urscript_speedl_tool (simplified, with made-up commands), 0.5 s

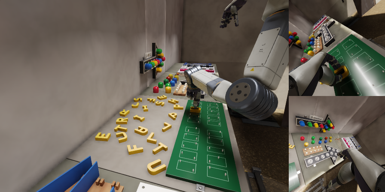R 487 -48 1015, 0 100 0, -25 0 97, 96, tips 15 -12 123, 21 106 124, 4 106 125, -13 107 122, -28 104 102. L 274 365 827, 0 100 0, -35 0 -94, 21, tips 15 -29 124, 24 -66 125, 6 -65 125, -10 -40 66, -21 -39 59. Base. Camera 413, -1 34 94, 100 3 0

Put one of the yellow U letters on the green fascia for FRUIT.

right: speedl(in_tool([0.000, 0.000, 0.000, 0.00, 0.00, 0.00]), a=5)
right: rq_move(0)
right: set_thumb([0.000, 0.000, 0.000])
right: set_index([0.000, 0.000, 0.000])
right: set_middle([0.000, 0.000, 0.000])
right: set_ring([0.000, 0.000, 0.000])
right: set_little([0.000, 0.000, 0.000])
left: speedl(in_tool([0.001, 0.001, 0.008, 0.00, 0.00, 0.00]), a=5)
left: rq_move(231)
left: set_thumb([0.001, -0.014, -0.004])
left: set_index([-0.002, 0.010, -0.003])
left: set_middle([0.000, 0.010, -0.002])
left: set_ring([0.000, 0.001, -0.002])
left: set_little([0.000, 0.000, -0.002])
set_base([0.000, 0.000, 0.000])
